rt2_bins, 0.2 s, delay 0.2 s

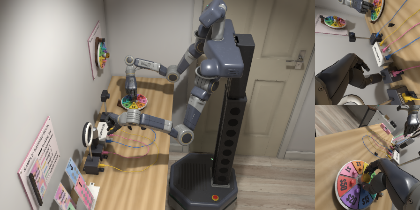R 513 -130 873, 0 -1 -100, -19 98 -1, 24, tips 15 28 124, 24 66 126, 6 67 125, -10 40 62, -21 39 56. L 581 346 992, 62 16 -77, -26 97 0, 8, tips 15 -30 124, 15 -63 126, 7 -44 74, -10 -40 66, -22 -40 59. Base. Camera 242 1578 2148, 5 -79 -62, -100 -7 1

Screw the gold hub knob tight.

0 127 128 128 128 127 47 230 129 131 127 127 126 128 128 127 128 128 128 127 128 128 127 128 128 128 128 128 128 234 128 128 128 128 128 128 128 128 128 128 128 128 128 128 128 128 128 128
